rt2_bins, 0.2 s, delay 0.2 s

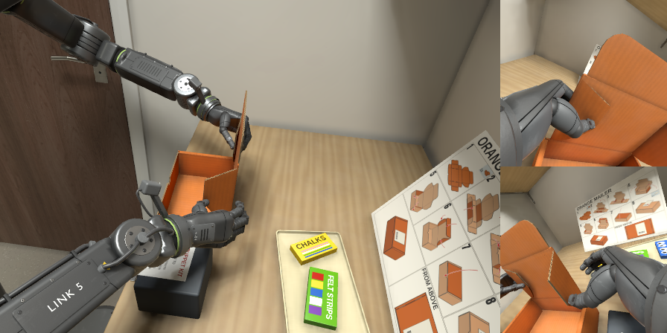R 477 -99 992, 32 87 -37, 94 -34 0, 47, tips 12 9 104, 18 68 105, 3 68 105, -10 69 102, -23 70 92. L 549 91 994, 3 -93 -37, -100 -4 1, 4, tips 12 -22 104, 18 -38 104, 4 -38 104, -11 -41 101, -22 -44 91. Base. Camera 394 -565 1442, 21 77 -60, 97 -21 7

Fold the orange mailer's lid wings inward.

0 129 127 128 128 128 131 94 129 126 128 128 131 128 128 130 128 128 130 128 128 131 128 128 128 128 128 128 128 253 128 128 128 128 128 128 128 128 128 128 128 128 128 128 128 128 128 128
